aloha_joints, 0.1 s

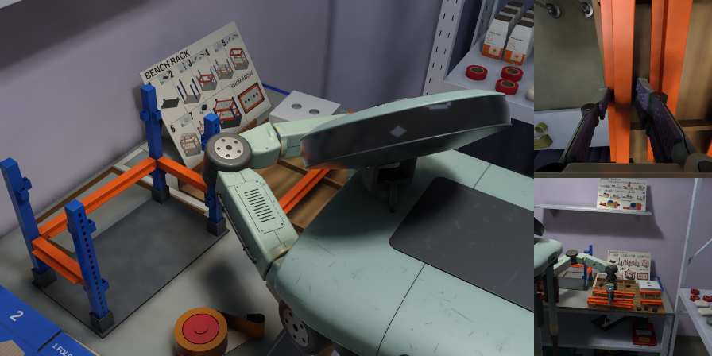R joints 20 104 90 105 77 86 150, 365 -468 60, 0 0 -100, 100 -8 0, 36. Torso joints 618. Base. Camera -40 584 1043, 43 -65 -63, -83 -56 2
[0.350, 1.809, 1.574, 1.838, 1.340, 1.504, 2.610, 0.30, 0.618, 0.000, 0.000, 0.000]

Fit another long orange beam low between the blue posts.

[0.350, 1.810, 1.572, 1.837, 1.338, 1.506, 2.610, 0.10, 0.618, 0.000, 0.000, 0.000]
